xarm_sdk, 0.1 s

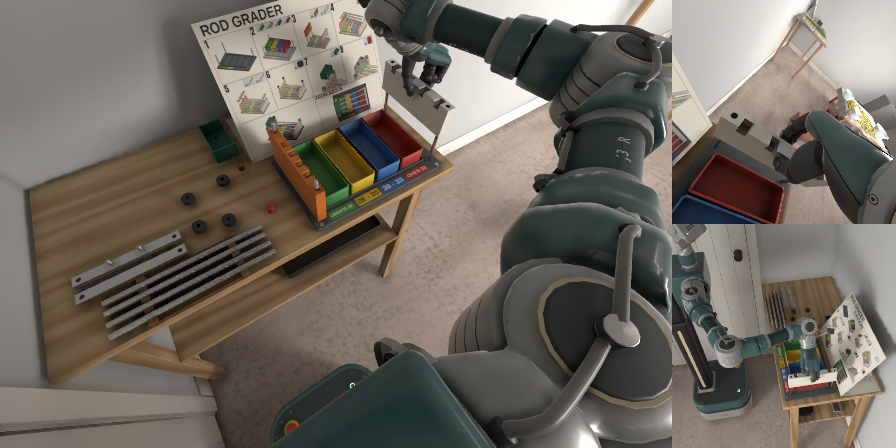R 528 -513 153, 0 -4 -100, -2 -100 4, 16, tips 15 33 123, 22 64 125, 7 64 124, -10 43 56, -22 42 51. Base. Head -32 59. Camera 111 -42 563, 44 -27 -86, -53 -85 0
arm.set_servo_cartesian([528.1, -513.1, 152.9, 177.6, 0.1, -1.0])
arm.set_gripper_position(142)
arm.move_thumb(14.7, 32.9, 123.4)
arm.move_index(22.5, 63.8, 124.9)
arm.move_middle(6.8, 64.2, 124.5)
arm.move_ring(-10.1, 43.3, 55.5)
arm.move_little(-22.0, 42.2, 50.7)
base.move(0.0, 0.0, 0.0)
head.move(-32.0, 58.6)

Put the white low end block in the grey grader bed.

arm.set_servo_cartesian([528.1, -512.6, 152.2, 177.6, 0.1, -1.0])
arm.set_gripper_position(13)
arm.move_thumb(17.4, 59.8, 111.6)
arm.move_index(21.1, 48.1, 119.4)
arm.move_middle(5.5, 51.8, 118.6)
arm.move_ring(-10.2, 43.6, 55.4)
arm.move_little(-21.5, 41.7, 51.1)
base.move(-0.1, 0.0, 0.0)
